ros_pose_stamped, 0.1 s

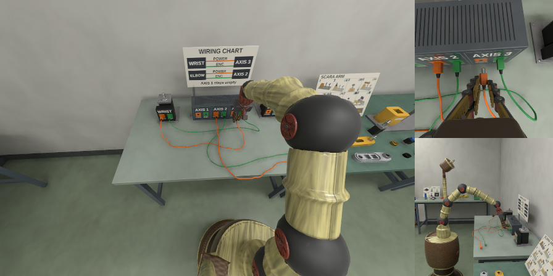R 707 198 76, 30 10 -95, 30 -95 0, 19. Camera 50 213 702, 58 16 -80, 26 -96 0
pose: {position: {x: 0.7066, y: 0.1983, z: 0.0762}, orientation: {x: -0.975, y: -0.151, z: -0.159, w: 0.025}}
gripper: {position: 0.0187}

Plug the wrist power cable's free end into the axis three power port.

pose: {position: {x: 0.7080, y: 0.2005, z: 0.0747}, orientation: {x: -0.974, y: -0.159, z: -0.158, w: 0.026}}
gripper: {position: 0.0000}
